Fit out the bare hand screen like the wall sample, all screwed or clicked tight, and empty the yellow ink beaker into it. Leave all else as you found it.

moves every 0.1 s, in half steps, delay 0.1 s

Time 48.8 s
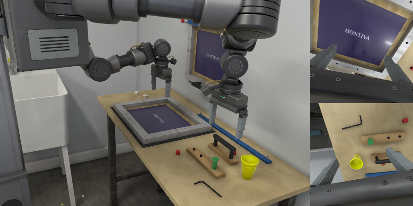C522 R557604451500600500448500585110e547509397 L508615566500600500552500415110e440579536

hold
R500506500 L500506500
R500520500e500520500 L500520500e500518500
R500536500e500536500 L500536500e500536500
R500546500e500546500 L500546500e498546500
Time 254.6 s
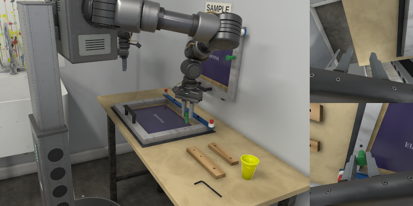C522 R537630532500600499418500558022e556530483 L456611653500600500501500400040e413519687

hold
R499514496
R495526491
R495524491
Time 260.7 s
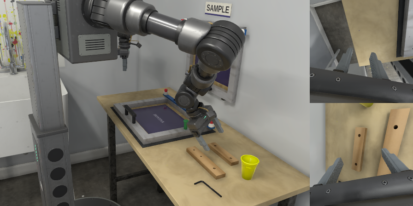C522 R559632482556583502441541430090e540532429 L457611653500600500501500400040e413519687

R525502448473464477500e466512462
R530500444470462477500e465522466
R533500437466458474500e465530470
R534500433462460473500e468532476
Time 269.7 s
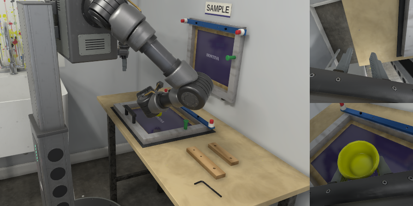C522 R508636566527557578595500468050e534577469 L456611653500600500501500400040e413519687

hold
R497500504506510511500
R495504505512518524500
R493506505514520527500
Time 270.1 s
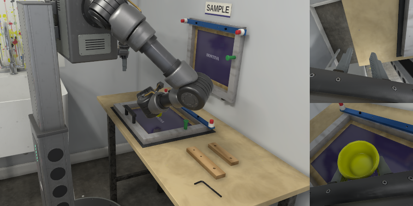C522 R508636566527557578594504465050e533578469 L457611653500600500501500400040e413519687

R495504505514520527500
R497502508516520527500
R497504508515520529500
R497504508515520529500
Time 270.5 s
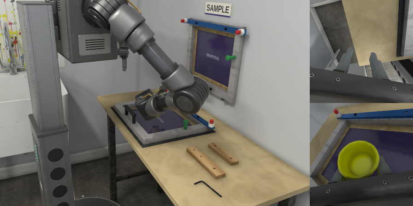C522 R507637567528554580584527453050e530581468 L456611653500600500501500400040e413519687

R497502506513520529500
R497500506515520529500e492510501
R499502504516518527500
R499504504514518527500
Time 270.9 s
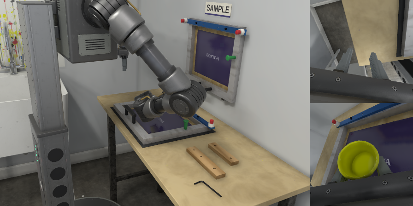C522 R506638569528551582568549446050e527584468 L456611653500600500501500400040e413519687

R499502504513518529500
R501500504514516527500
R502500502512514522500
R502502502513512520500
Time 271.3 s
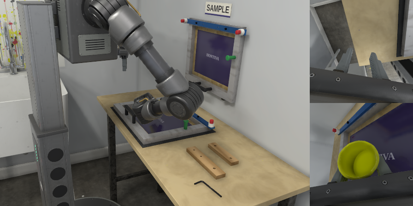C522 R506638570529548583549567444050e525586467 L456611653500600500501500400040e413519687

R502500502512512522500
R502498502510512522500
R502494500510512522500
R502492500512512522500
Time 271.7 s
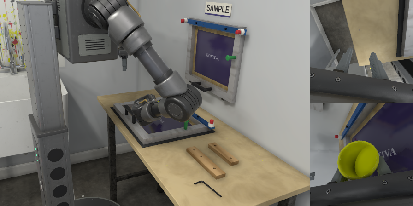C522 R507638571529545584531579447050e524587465 L456611653500600500501500400040e413519687

R504490501512512522500e500498498
R504490501510512522500
R504488501510512522500
R504490499512512522500
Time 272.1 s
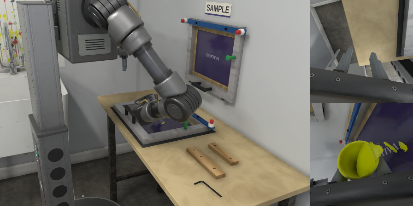C522 R507636571530543586513587452050e523587464 L456611653500600500501500400040e413519687

R504490499512512522500
R504490499512512522500
R504490499510510522500
R504490499510510522500
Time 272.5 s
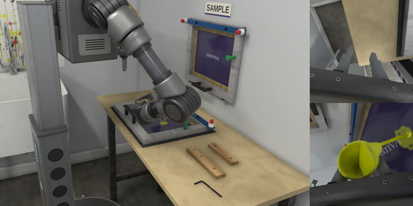C522 R508634571530540587493592460050e522587462 L456611653500600500501500400040e413519687

R506490499512510522500
R504492499512510522500
R505492497512510522500
R507490497514512527500e501498494
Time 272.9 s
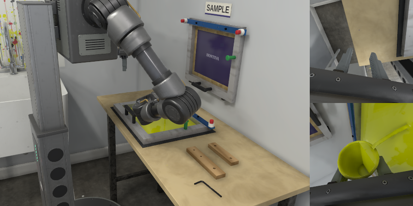C522 R510632570530537588475592469050e522587460 L456611653500600500501500400040e413519687

R507490495515514531500e503496494
R507490495515512531500
R507492495515512531500
R507492495517512531500
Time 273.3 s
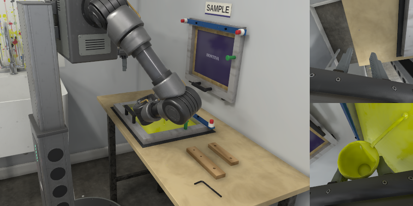C522 R511630569531534589453587483050e522586459 L456611653500600500501500400040e413519687

R507492493517512531500
R507492493515512531500
R507492493515512531500
R507494493517510531500
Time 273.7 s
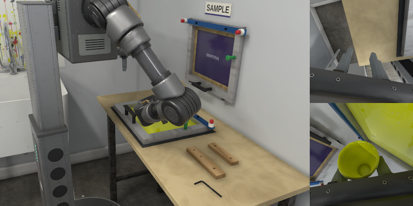C522 R513629568531531590433574498050e521586456 L456611653500600500501500400040e413519687

R507496493515510529500
R505496495509506518500
R500498498
hold
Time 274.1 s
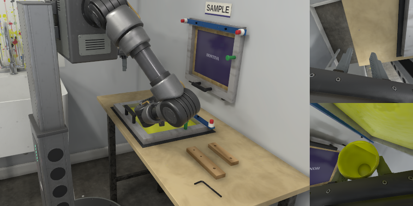C522 R514628567532528591420560510050e520586453 L456611653500600500501500400040e413519687

R498500500500500500500
R500500500
R500500500
hold
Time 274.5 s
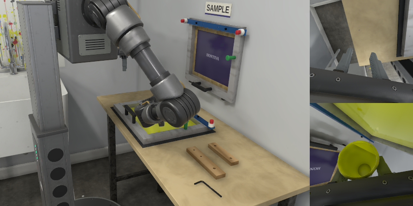C522 R514628567532528591420559510050e520586453 L456611653500600500501500400040e413519687

hold
hold
hold
hold
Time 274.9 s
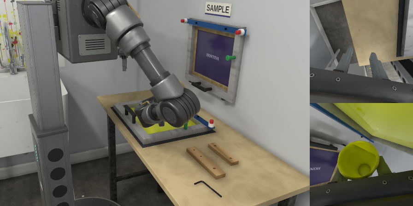C522 R514628567532528591420559510050e520586453 L456611653500600500501500400040e413519687

hold
hold
hold
hold
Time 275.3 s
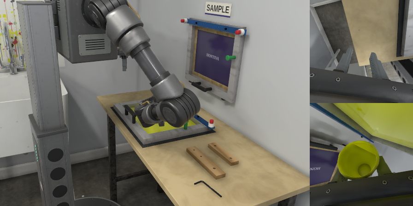C522 R514628567532528591420559510050e520586453 L456611653500600500501500400040e413519687

hold
hold
R495504503489494480500
R490508509479486458500e509500520
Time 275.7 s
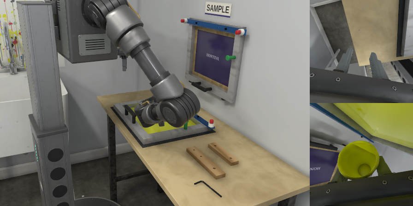C522 R514628567532528591420559510050e520586453 L456611653500600500501500400040e413519687

R487512514471478442500e512500526
R485516514465474431500e509502528
R482522511461470422500e507504530
R480526509459466420500e507504530
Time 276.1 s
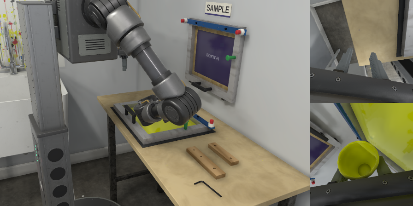C522 R511630569531534589450586485050e522586458 L456611653500600500501500400040e413519687

R481530505459462420500e507502530
R486530502459460420500e508500526
R488522498459458420500e512494522
R491512492461456422500e517488519
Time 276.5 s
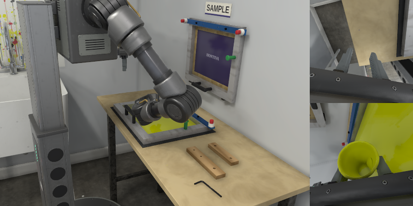C522 R507636571530543585514587452050e523587464 L456611653500600500501500400040e413519687

R496502489462456426500e524482514
R500496488464456429500e524480512
R502494488466456435500e527476509
R504492487468456440500e527474507
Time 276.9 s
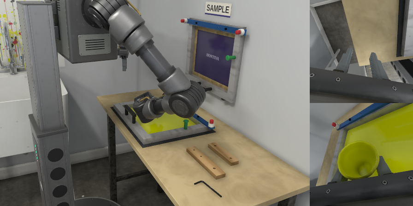C522 R506638569528551581570547446050e528583468 L456611653500600500501500400040e413519687

R508492487472462449500e525474506
R510488488479468458500e524474502
R513470484488482476500e522472490
R519452473495496491500e519468471
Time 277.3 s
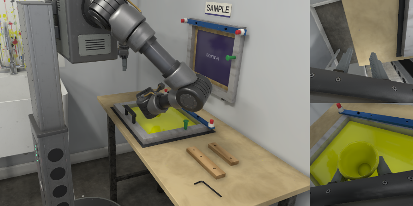C522 R508636566527557578593505464050e533578469 L457611653500600500501500400040e413519687

R539450448498512500500e508472444
R560460423500526500500e494482426
R570474409502532500500e485486420
R575488403502534498500e481484422
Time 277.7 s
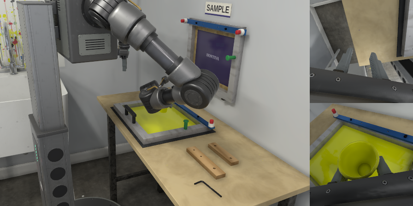C522 R516626555534558574591500458050e535572458 L456611653500600500501500400040e413519687

R578496402500534498500e482478426
R575500403500534500500e487470433
R575500403500532500500e490462437
R573500403500530500500e490458441
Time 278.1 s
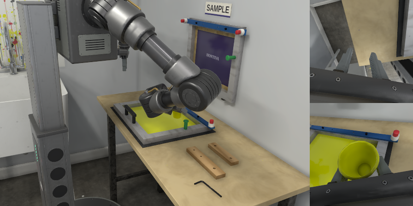C522 R532624534551557564578501437050e532566442 L456611653500600500501500400040e412519687

R574502401500530500500e491454444
R571500403500530500500e488456449
R571500403498532500500e490456454
R571500403498532500500e491454456
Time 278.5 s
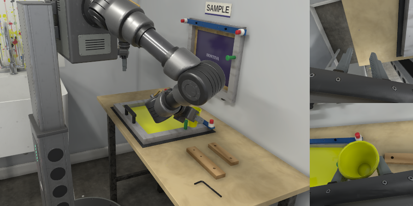C522 R548625513564557551562501422050e530556429 L456611653500600500501500400040e412519687

R573500403500530500500e491452460
R571500403500530500500e490454464
R572500401500530500500e490452466
R570500400500530500500
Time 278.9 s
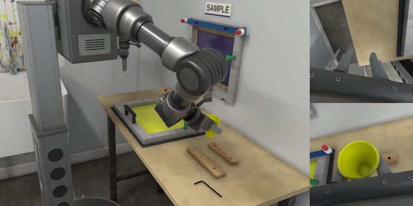C522 R563625492574557535542500409050e528546420 L456611653500600500501500400040e413519687

R570502398498532500500
R568508402498534500500
R567520406500536500500
R562536411500534500500
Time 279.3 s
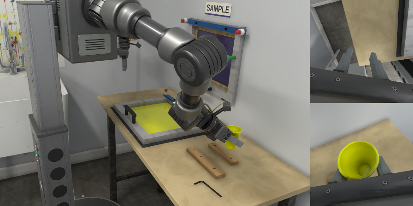C522 R578626470580557516520500402050e526538414 L456611653500600500501500400040e413519687

R546558431500522502500
R530572456e517534529
R514562480
R503544494
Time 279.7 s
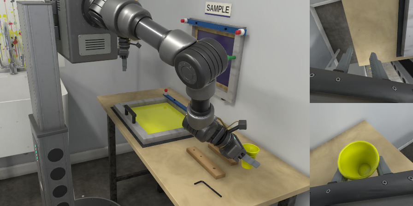C522 R589637455582557503503500400050e527542417 L457611653500600500501500400040e413519687

R498532502
R498522502
R498512502
hold
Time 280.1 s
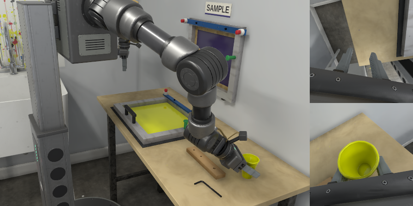C522 R590645454582558503504500400050e529547421 L456611653500600500501500400040e412519687

hold
hold
R500500500500500498540
hold
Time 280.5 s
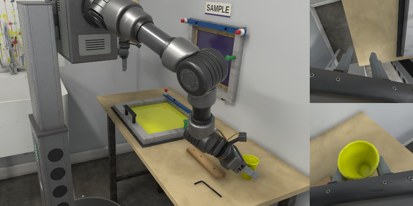C522 R589645454582558503504500400050e529547421 L456611653500600500501500400040e413519687

hold
hold
hold
hold
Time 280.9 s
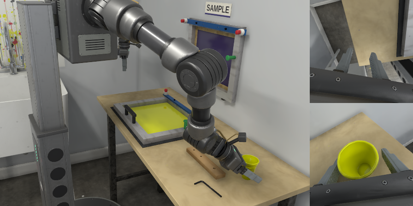C522 R589645454582557503503500400090e529548422 L456611653500600500501500400040e413519687

R488492500
R468476499
R450462497
R440454496
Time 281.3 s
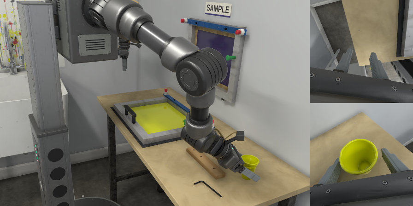C522 R586643454582557503503500400090e528547420 L457611653500600500501500400040e413519687

R440442498
R448426497
R458414499
R464408498
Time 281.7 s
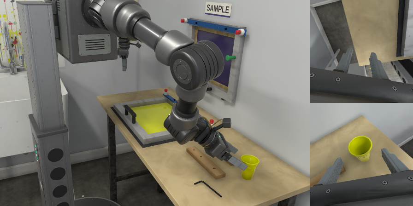C522 R574631453582557503503500400090e523540413 L456611653500600500501500400040e413519687

R472418499
R480438499
R488462500
hold
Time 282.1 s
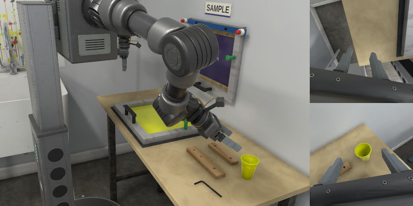C522 R567614453582557503503500400090e517530405 L456611653500600500501500400040e413519687

hold
hold
hold
hold
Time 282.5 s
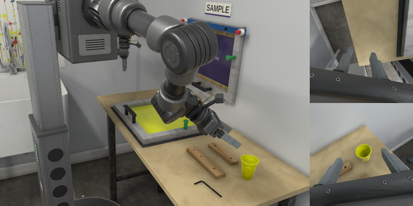C522 R567612453582557503503500400090e517529405 L457611653500600500501500400040e413519687

hold
hold
hold
hold
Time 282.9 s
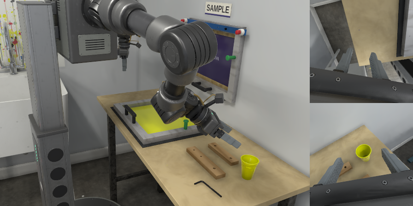C522 R567612453582557503503500400090e517529405 L456611653500600500501500400040e413519687

hold
hold
hold
hold
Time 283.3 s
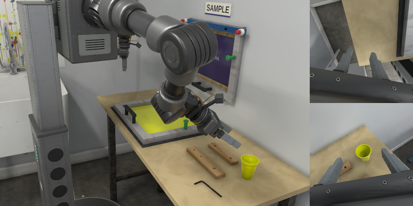C522 R567612453582557503503500400090e517529405 L456611653500600500501500400040e413519687

hold
hold
hold
hold
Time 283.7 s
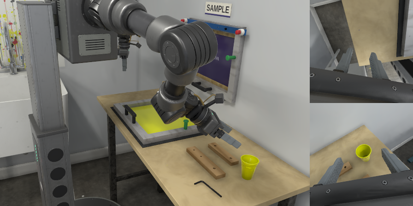C522 R567612453582557503503500400090e517529405 L456611653500600500501500400040e413519687

done
